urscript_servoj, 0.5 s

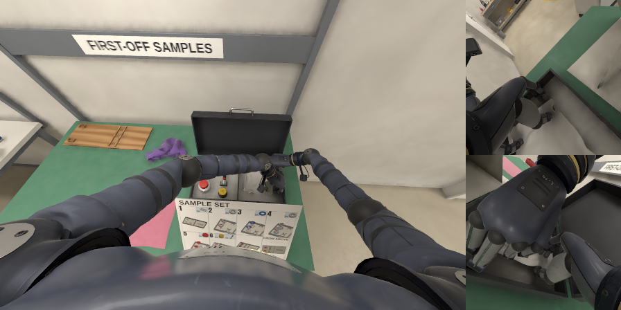R joints 33 24 -45 49 98 -59 -95, 525 -152 881, 3 20 -98, 13 97 21, 27, tips 15 26 124, 23 68 126, 6 68 125, -10 41 63, -21 40 57. L joints 49 -7 -94 49 -100 43 132, 421 -156 881, 1 12 -99, 15 98 12, 27, tips 15 -26 124, 23 -68 125, 7 -69 125, -10 -41 62, -21 -39 57. Torso joints 938. Base. Head 6 57. Camera 120 7 1636, 54 5 -84, 10 -100 0
servoj([0.5686, 0.4240, -0.7851, 0.8570, 1.7090, -1.0300, -1.6645]) # right
rq_move(183) # right
set_thumb([0.015, 0.026, 0.124]) # right
set_index([0.023, 0.068, 0.126]) # right
set_middle([0.006, 0.068, 0.125]) # right
set_ring([-0.010, 0.041, 0.063]) # right
set_little([-0.021, 0.040, 0.057]) # right
servoj([0.8541, -0.1194, -1.6382, 0.8553, -1.7376, 0.7521, 2.2963]) # left
rq_move(182) # left
set_thumb([0.015, -0.026, 0.124]) # left
set_index([0.023, -0.068, 0.125]) # left
set_middle([0.007, -0.069, 0.125]) # left
set_ring([-0.010, -0.041, 0.062]) # left
set_little([-0.021, -0.039, 0.057]) # left
set_torso([0.938])
set_base([0.000, 0.000, 0.0000])
set_head([0.0996, 0.9992])

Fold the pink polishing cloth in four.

servoj([0.5684, 0.4259, -0.7849, 0.8609, 1.7087, -1.0308, -1.6618]) # right
rq_move(193) # right
set_thumb([0.015, 0.031, 0.123]) # right
set_index([0.023, 0.067, 0.124]) # right
set_middle([0.007, 0.066, 0.124]) # right
set_ring([-0.010, 0.040, 0.066]) # right
set_little([-0.021, 0.040, 0.059]) # right
servoj([0.8556, -0.1186, -1.6385, 0.8585, -1.7388, 0.7527, 2.2995]) # left
rq_move(185) # left
set_thumb([0.015, -0.026, 0.125]) # left
set_index([0.024, -0.068, 0.126]) # left
set_middle([0.006, -0.068, 0.125]) # left
set_ring([-0.010, -0.041, 0.066]) # left
set_little([-0.022, -0.039, 0.060]) # left
set_base([0.000, 0.000, 0.0005])
set_head([0.1024, 0.9981])
